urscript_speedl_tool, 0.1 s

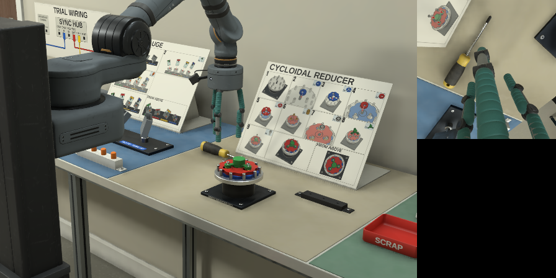R 50 563 1718, 0 100 -1, 58 -1 -81, 68. Base. Camera 655, 0 32 95, 100 -1 0

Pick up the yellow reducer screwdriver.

speedl(in_tool([0.044, -0.181, 0.074, 0.03, 0.01, 0.95]), a=5)
rq_move(120)
set_base([0.000, 0.000, 0.00])
